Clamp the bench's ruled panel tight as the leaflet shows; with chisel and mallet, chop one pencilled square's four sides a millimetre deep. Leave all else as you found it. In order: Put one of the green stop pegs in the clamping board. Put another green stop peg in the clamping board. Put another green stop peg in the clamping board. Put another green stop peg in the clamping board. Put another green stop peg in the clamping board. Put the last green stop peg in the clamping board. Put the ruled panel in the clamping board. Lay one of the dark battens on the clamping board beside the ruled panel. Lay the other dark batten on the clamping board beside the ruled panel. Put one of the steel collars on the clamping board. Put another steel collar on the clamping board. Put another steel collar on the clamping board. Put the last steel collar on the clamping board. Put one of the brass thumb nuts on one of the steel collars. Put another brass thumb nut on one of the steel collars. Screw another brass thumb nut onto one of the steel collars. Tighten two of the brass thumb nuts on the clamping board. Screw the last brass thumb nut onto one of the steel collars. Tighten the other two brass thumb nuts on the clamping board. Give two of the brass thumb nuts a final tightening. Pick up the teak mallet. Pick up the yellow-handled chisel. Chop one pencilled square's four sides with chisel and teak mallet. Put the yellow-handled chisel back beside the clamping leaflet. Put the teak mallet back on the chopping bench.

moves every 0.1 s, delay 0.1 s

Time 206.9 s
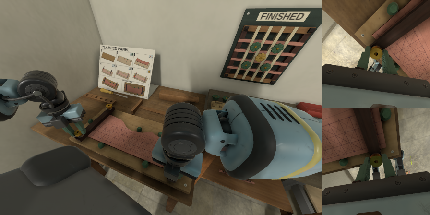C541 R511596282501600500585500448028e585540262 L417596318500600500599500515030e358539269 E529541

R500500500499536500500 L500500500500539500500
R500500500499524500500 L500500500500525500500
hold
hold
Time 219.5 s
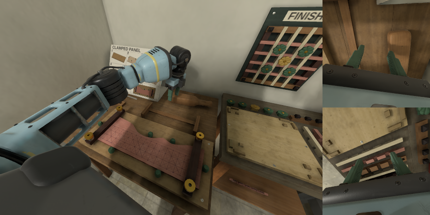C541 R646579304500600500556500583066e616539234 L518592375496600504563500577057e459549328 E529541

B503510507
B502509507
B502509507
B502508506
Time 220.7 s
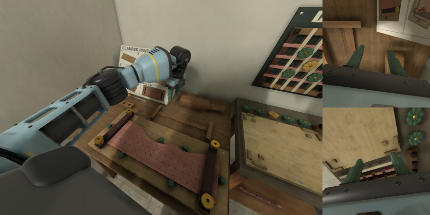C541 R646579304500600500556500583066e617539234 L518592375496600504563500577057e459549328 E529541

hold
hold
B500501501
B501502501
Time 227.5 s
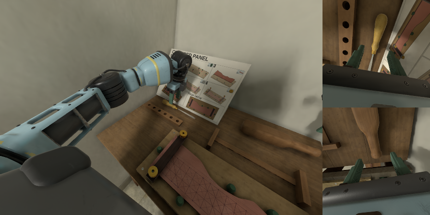C541 R646589304500600500556500583066e618543233 L520597373496600504563500577057e459551328 E529541

R500523500501501500500 L501502499
R500512500
hold
hold
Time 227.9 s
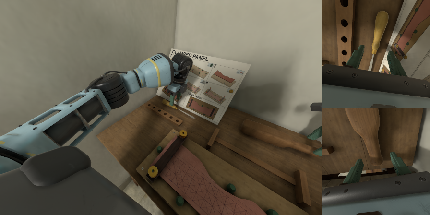C541 R646598304500600500557500582066e619549232 L521598373496600504564500577057e459552328 E529541

hold
R498509499499499500490 L493507504500500500486
R497518499 L488514508
R497521500 L489518508
R499517500 L494517504
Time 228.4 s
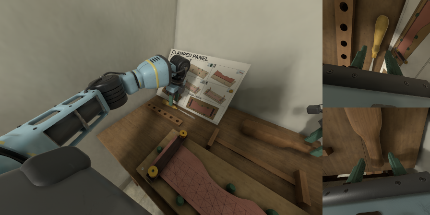C541 R645603303500600499556500583056e619552231 L518602375496600504564500577043e457554328 E529541

R500516500 L498516502
R500514500 L499514501
R500509500 L500509500
R500503500 L500503500
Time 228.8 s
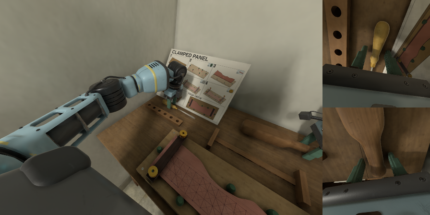C541 R645609304500600499556500583056e619554231 L517608375496600504564500577043e457557328 E529541

hold
R500500500500500501460 L500500500500499500460
R500500500500500501460 L500500500500499500460
R500500500500500500460 L500500500500500500461
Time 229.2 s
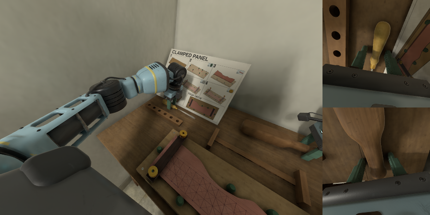C541 R645609304500600500556501583048e619555231 L517608375496600504564500577039e457557328 E529541

R500500500500500500466
hold
L500500500
hold
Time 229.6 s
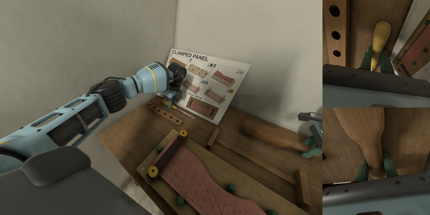C541 R645609304499600500556501583033e618555232 L517608375496600504564500577020e457557328 E529541

hold
R500496500503500495500e507496487 L500489500
R499492500507500491500e514494476 L500477500
R499488499510499488500 L500465500
R498486499511499487500 L500461500
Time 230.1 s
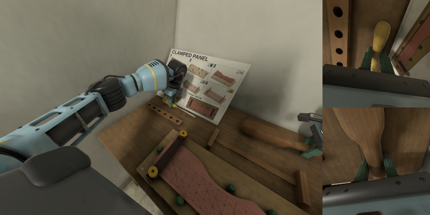C542 R645608304507600504556493583033e621554227 L517604375496600504564500577020e456555328 E529541

R497485500512498486500 L500457500
R497486500512497486500 L500458500
R497486499512497486500 L500466500
R496487499512497486500 L500476500
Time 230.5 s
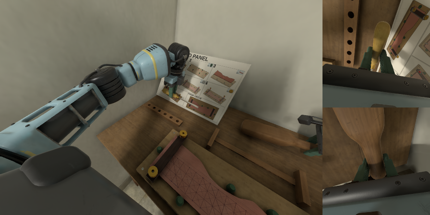C541 R644602304527594521550467580033e627552215 L517586376496600504564500577020e458546328 E529541

R496487500512496486500 L500487500
R496488500512496486500
R496488499512496486500
R496489499512495487500
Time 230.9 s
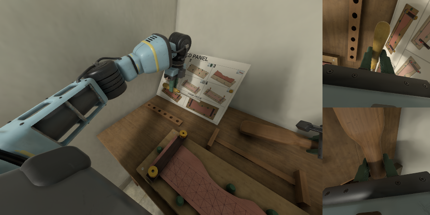C541 R643597303545580539537443574033e629553206 L517580375496600504564500577020e459542328 E529541

R496490499512495487500e503501484
R495491499513495487500
R495492498513495487500
R496493498513494488500
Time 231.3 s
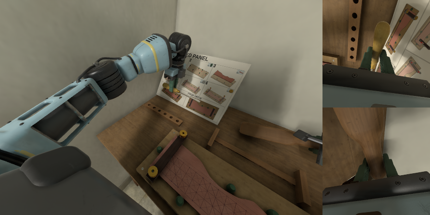C541 R641592303557561556519424562033e631554198 L517580375496600504564500577020e459542328 E529541

R497494498513494488500
R497494498513494488500
R497495498513494488500
R497492498513495489500
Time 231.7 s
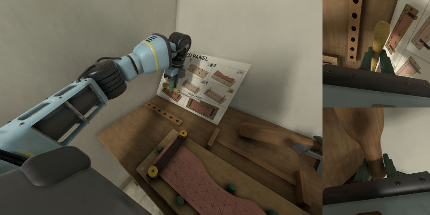C541 R640590302561537570501411546033e631558191 L517580375496600504564500577020e459542328 E529541

R498477499512497495500
R499458499511499502500e502487491
R499444500511501507500
R499442500509502509500
